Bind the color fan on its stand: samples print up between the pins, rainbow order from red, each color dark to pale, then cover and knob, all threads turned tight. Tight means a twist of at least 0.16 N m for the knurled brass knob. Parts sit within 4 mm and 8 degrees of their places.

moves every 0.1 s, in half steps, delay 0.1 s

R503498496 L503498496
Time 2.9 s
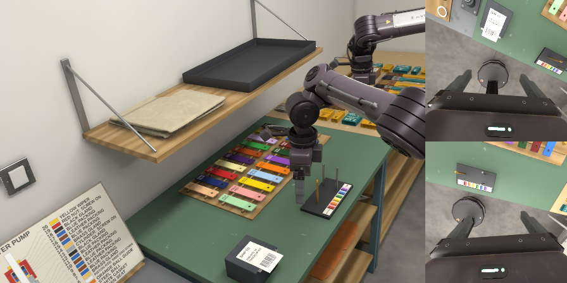C527 R607645563500600500532500595110e673566525 L538647457500600500532500595110e570572388

R503494496 L503494496
R501484496e493486503 L501486496e501490506
R501470496e493472503 L501472496e499474506
R503460496e493460503 L503460496e499464506
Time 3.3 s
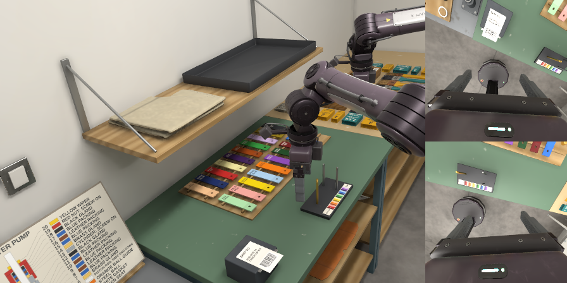C527 R606643563500600500532500595110e673565525 L538645457500600500532500595110e570571388

R503450496e492456500 L503452496e502458509
R502444498e490454498 L503446496e504456509
R502450498e492456500 L503450496e502460509
R501458496e491458502 L503458496e501462506
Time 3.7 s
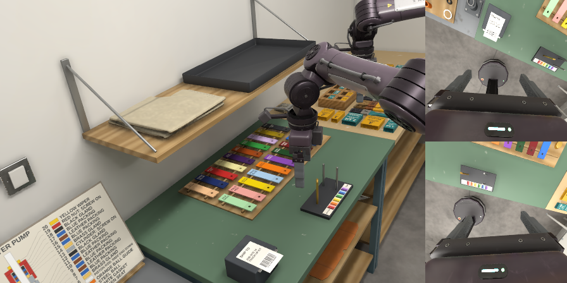C527 R607632563500600500532500595110e673555525 L538634457500600500532500595110e571561388

R501458496e492458500 L500458498e500462508
R501456496e494458501 L501458496e501462506
R503458496e493460503 L503460496e501462506
R503460496e493462503 L503462496e501462506
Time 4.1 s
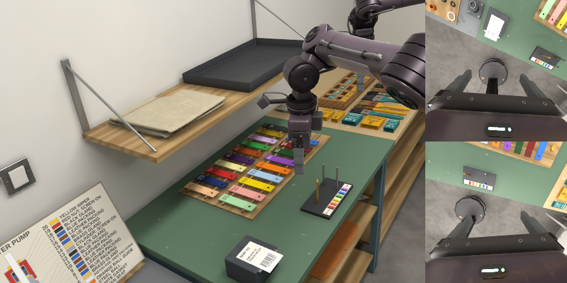C527 R606623563500600500532500595110e673546524 L538625457500600500532500595110e571552388

R503460496e493462503 L503460496e501464506
R503458496e493462503 L503458496e501464506
R501460496e493462503 L501460496e499464506
R501462496e493462505 L501464496e499464506
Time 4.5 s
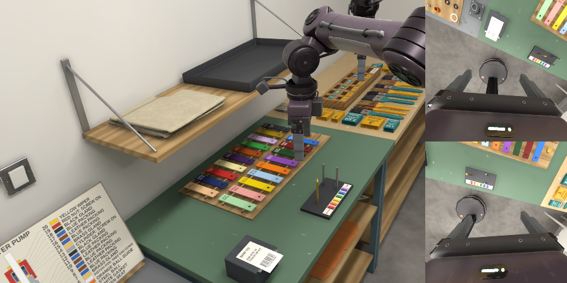C527 R607614563500600500532500595110e673537525 L538616458500600500532500595110e571543388

R503470496e494464507 L503472496e495466505
R503484496e495478505 L503484496e495482505
Le499498506
hold
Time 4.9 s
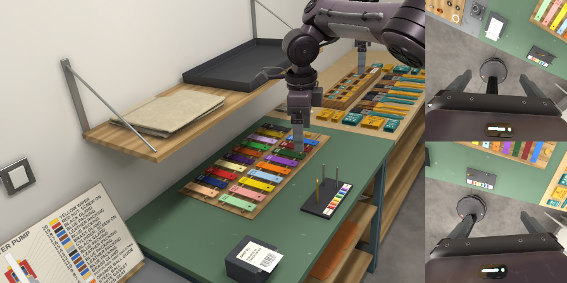C527 R607610563500600500532500595110e673530525 L538611457500600500532500595110e570536388

hold
hold
hold
hold
R499500496500498502500
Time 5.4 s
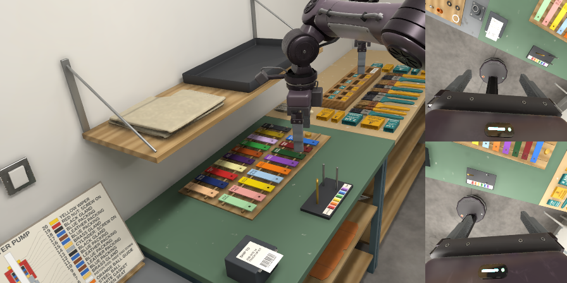C527 R607610563500600500532500595110e673530525 L538611458500600500532500595110e570536388

R495504497499494504500
R490510500499492504500
R484516501499488506500e496522522
R478520500498486510500e498530528
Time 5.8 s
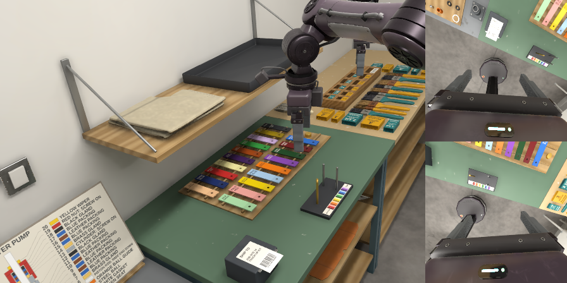C527 R604612563498600499527502596110e673531526 L538611458500600500532500595110e570536388

R474524499498482512500e500534529
R470528498499480514500e500538531
R464532499498478518500e501544533
R457534500498478520500e501550535
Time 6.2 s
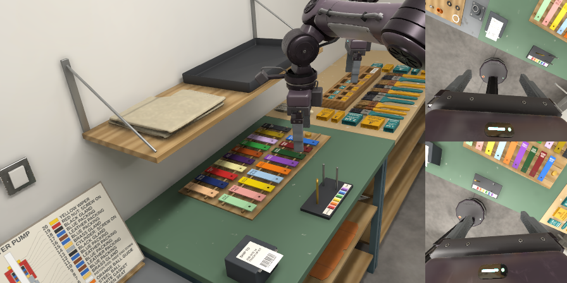C527 R598618564488599496513505599110e674538532 L538611458500600500532500595110e570536388

R455534499500478522500e503558535
R451536498501476525500e505566534
R449536498503478527500e506572532
R447536499502480529500e506578530
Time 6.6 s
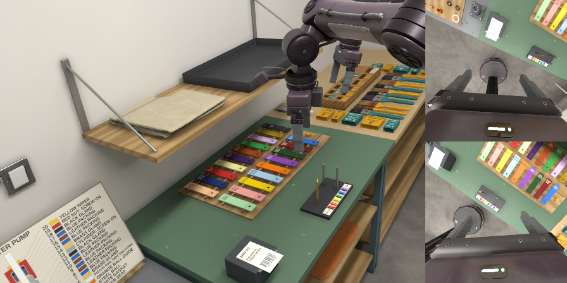C527 R587626564472596492494506600110e676551540 L538611458500600500532500595110e570536388

R449534502502482531500e505582526
R450534504506484532500e508588520
R452534507508488532500e509590514
R455532511507492534500e507596507
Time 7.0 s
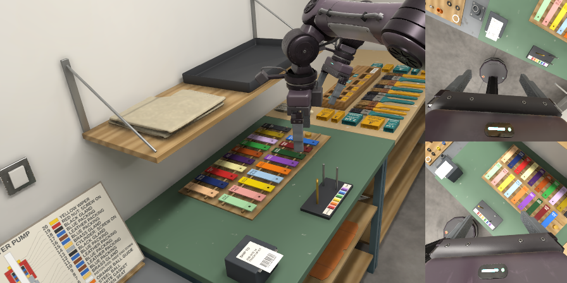C527 R574635566452587490480500598110e678570546 L538611458500600500532500595110e570536388

R460532514508496532500e511598498
R469534520508502530500e510596492
R477536524511506529500e513590484
R486542528511510525500e513592476
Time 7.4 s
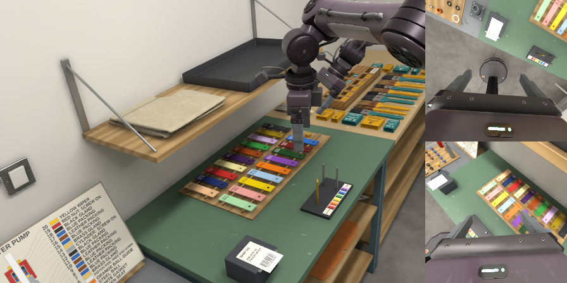C527 R565642571433574494480489597110e681593545 L538611458500600500532500595110e570536388

R496546530510514520500e508596469 L503500495
R503550533509518518500e508592463
R514558533507520514500e507588456
R524562533507522507500e504584450
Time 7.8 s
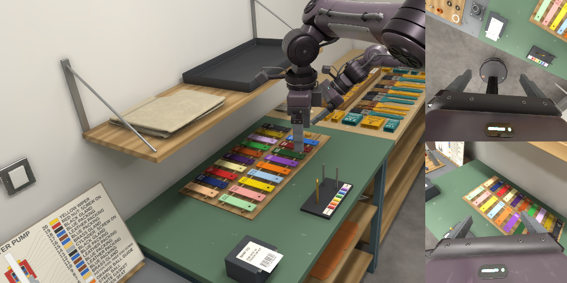C527 R565654579423563508493480598110e684613538 L538611457500600500532500595110e570536388

R536564534507526504500e501578445
R544568535506528499500e500574441
R552568533505530495500e498566440
R563566531502532490500e496558440
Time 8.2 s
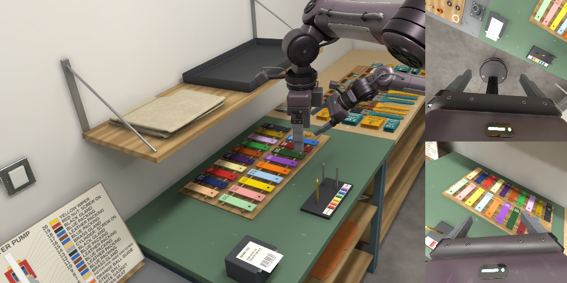C527 R573669587425561525513475596110e686631526 L538611457500600500532500595110e570536388

R572564527501532486500e492552439
R577562522499532484500e490546441
R581560514496532481500e489540445
R584556507492530480500e488534451
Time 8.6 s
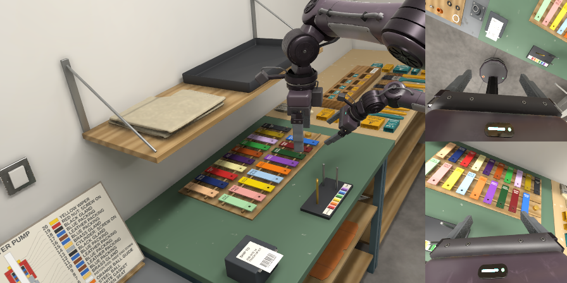C527 R589684593441569542533473591110e685643512 L538611457500600500532500595110e570536388

R582552500492526480500e487528454
R577548493492524480500e488524459
R572542488489522482500e489518463
R562534484489518483500e489514471
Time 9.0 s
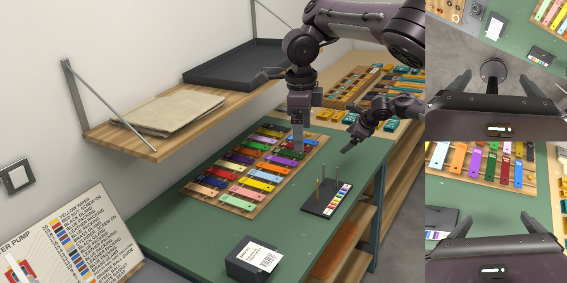C527 R607696593461580546546474585110e683650500 L538611457500600500532500595110e570536388

R550526484492514488500e490510478
R538520485494510491500e493508482
R527514489495506493500e494506491
R516506493497504495500
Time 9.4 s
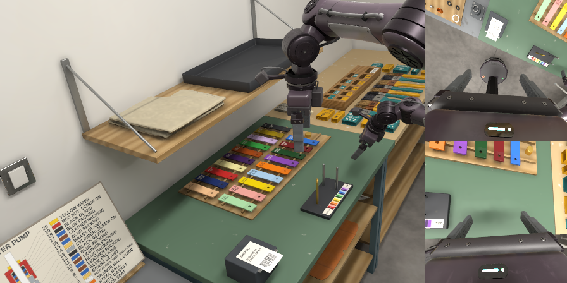C527 R617702590472586544551475582110e682652494 L538611457500600500532500595110e570536388

hold
hold
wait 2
R501498496
R501496494
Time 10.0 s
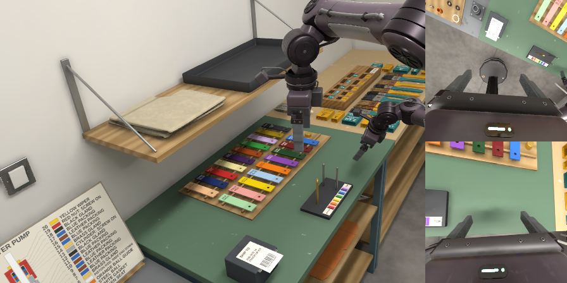C527 R618703589474586543552475582110e682653493 L538611457500600500532500595110e570536388

hold
hold
hold
B500498502
B499493508
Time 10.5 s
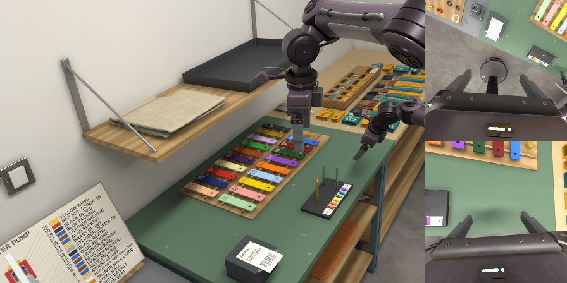C527 R618702589474586543552475582110e682653493 L538611457500600500532500595110e570536388

B498486517
B498478526
B497472534
B497466541
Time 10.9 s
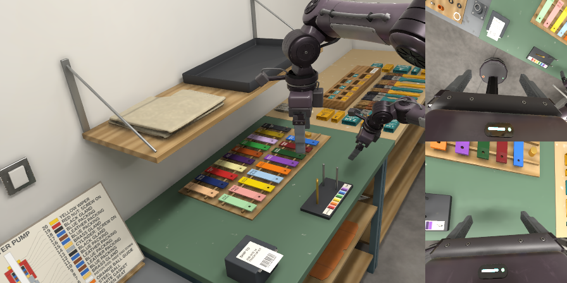C527 R612702592472586542548475584110e680653499 L539611456500600500528500596110e574536389

R502498500 B496460547
B496456553
B496452558
B496449561
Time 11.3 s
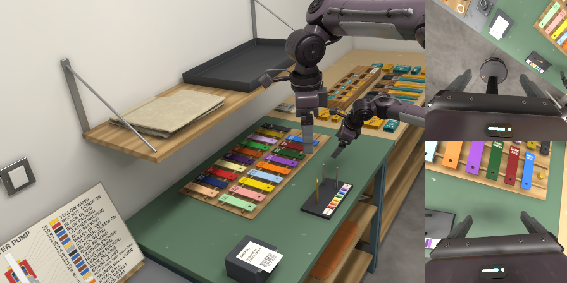C527 R594702599466586538536475590110e675653517 L541611455500600500514500599110e585536393

B496446564
B496445566
B497445567
B497445566
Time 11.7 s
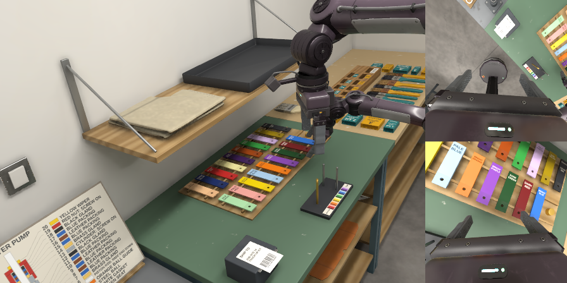C527 R567702605459586530517475595110e662653540 L544611453500600500494500600110e599536401

B496446565
B496449562
B496452558
B496456553
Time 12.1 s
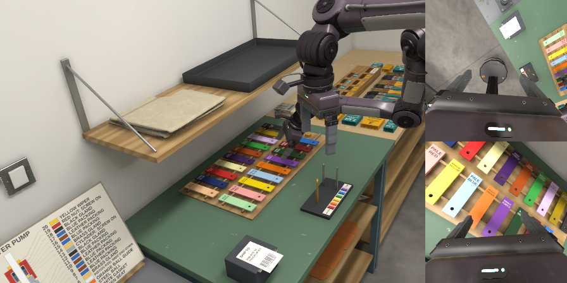C527 R539702606454586521498475597110e646653561 L546611452500600500474500597110e611536412

B496460548
B497465542
B497471534
B498478527
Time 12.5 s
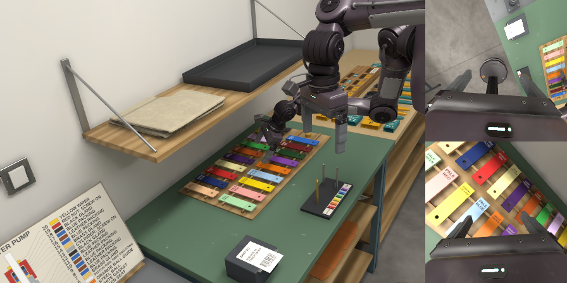C527 R519702602452586514483475595110e631653574 L549611451500600500460500592110e619536421

B498485518
B499492510
hold
hold
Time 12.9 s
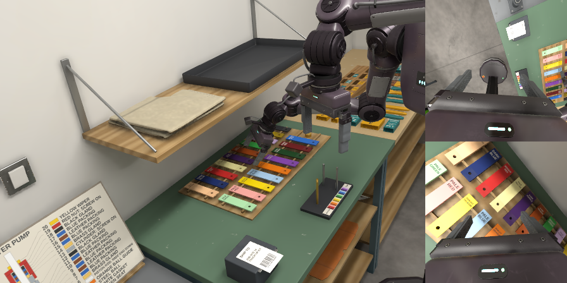C527 R511702600451586511478475594110e624653579 L550611451500600500455500589110e622536425

hold
hold
hold
hold
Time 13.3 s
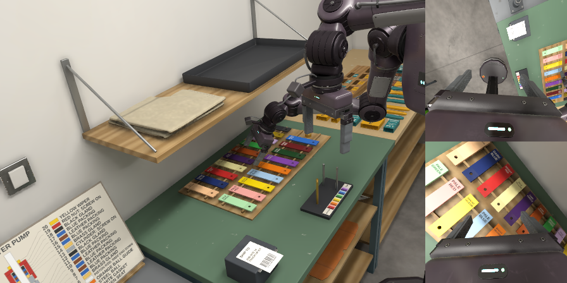C527 R511702599451586511478475594110e624653579 L550611451500600500455500589110e622536425

hold
hold
hold
hold
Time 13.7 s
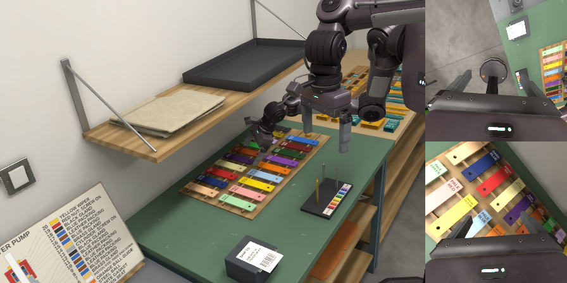C527 R511702600451586511478475594110e624653579 L550611451500600500455500589110e622536425

R503496505500502500500
R503492523502508500500e495502497
R510484559504520499500e493506486
R527478597505536497500e491508476
